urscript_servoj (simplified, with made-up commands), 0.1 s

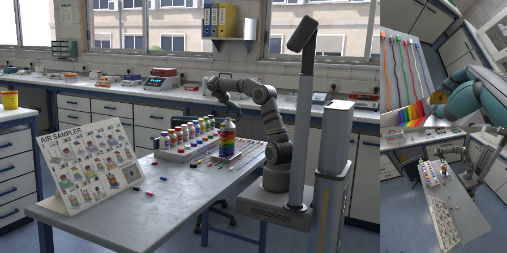R joints 38 22 23 73 -38 108 123, 390 -235 196, 1 0 -100, -81 -59 -1, 21, tips 12 22 105, 18 56 106, 3 56 105. Torso joints 437. Base. Camera -364 1462 606, 50 -83 -24, -86 -52 1
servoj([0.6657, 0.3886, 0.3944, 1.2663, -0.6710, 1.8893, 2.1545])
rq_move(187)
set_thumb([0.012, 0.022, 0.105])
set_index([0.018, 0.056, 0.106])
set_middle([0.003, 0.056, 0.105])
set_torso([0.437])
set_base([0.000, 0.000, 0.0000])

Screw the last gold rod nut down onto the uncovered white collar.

servoj([0.6653, 0.3910, 0.3940, 1.2637, -0.6716, 1.8918, 2.1517])
rq_move(233)
set_thumb([0.015, 0.033, 0.102])
set_index([0.017, 0.048, 0.103])
set_middle([0.004, 0.053, 0.104])
set_base([0.000, 0.000, -0.0001])
